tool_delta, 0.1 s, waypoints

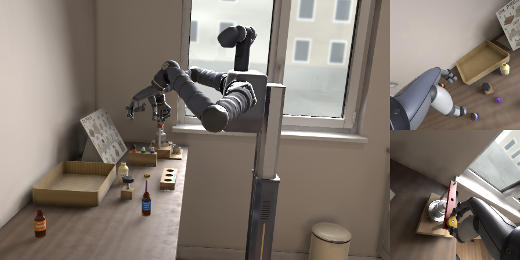R -174 465 2213, 0 100 -1, 30 1 95, 19, tips 14 30 123, 24 66 125, 6 62 124, -10 43 56, -22 41 51. L -192 307 1543, 0 100 0, 100 0 2, 73, tips 15 -3 125, 24 -91 126, 7 -91 125, -10 -40 66, -22 -39 60. Base. Camera 682, 1 22 98, 100 -6 0

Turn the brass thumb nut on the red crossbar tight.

R503501500499500523487t500499500i500501500m500501500r500500500l500500500 L501499500501500501501t500501500i500500500m500500500r500500500l500500500 B500500499
